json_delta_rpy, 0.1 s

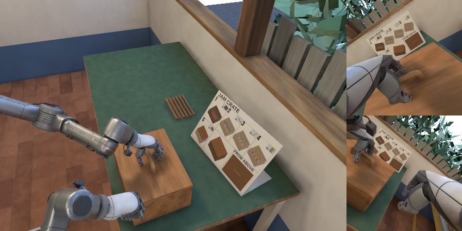R 595 -245 253, 14 0 -99, 99 1 14, 9, tips 16 32 135, 16 69 136, 7 47 80, -11 43 71. L 726 -7 177, -1 -9 -100, -99 -12 2, 55, tips 13 -15 134, 24 -89 134, 6 -84 134, -11 -82 132. Base. Camera 557 -644 1046, 29 67 -68, 93 -37 2

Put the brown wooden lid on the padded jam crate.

{"left": {"grip": 0.70, "middle": {"middle_x": -0.1, "middle_y": -3.7, "middle_z": -0.3}, "ring": {"ring_x": 0.0, "ring_y": -1.2, "ring_z": 0.1}}}
